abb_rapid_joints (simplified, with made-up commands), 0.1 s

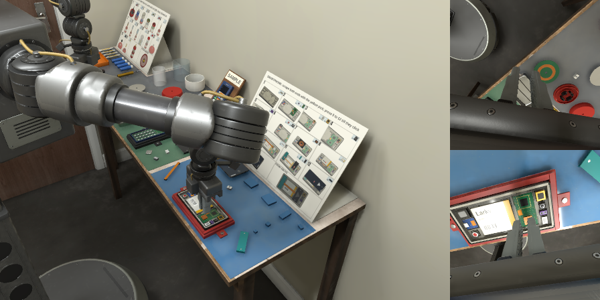R joints 84 63 -116 126 -65 -20 -21, 346 -391 52, 0 1 -100, -19 -98 0, 10. L joints 101 52 -115 129 -73 -5 100, 400 329 152, 0 0 -100, 91 42 0, 18. Torso joints 786. Base. Camera -125 -968 797, 55 58 -60, 73 -69 0
T_ROB_R: MoveAbsJ [84.2,63.4,-116.3,125.6,-64.9,-19.7,-20.7], v10, fine, tool0;
T_ROB_R: g_MoveTo 9.8;
T_ROB_L: MoveAbsJ [101.3,51.9,-115.0,129.2,-73.0,-4.8,100.0], v10, fine, tool0;
T_ROB_L: g_MoveTo 18.4;
Set_torso [786.1];
Set_base [0.0,0.0,0.0];

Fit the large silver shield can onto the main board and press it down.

T_ROB_R: MoveAbsJ [86.3,55.2,-114.4,123.3,-67.4,-16.3,-9.8], v400, fine, tool0;
T_ROB_R: g_MoveTo 15.0;
T_ROB_L: MoveAbsJ [101.1,51.8,-115.0,128.9,-72.9,-4.8,99.7], v20, fine, tool0;
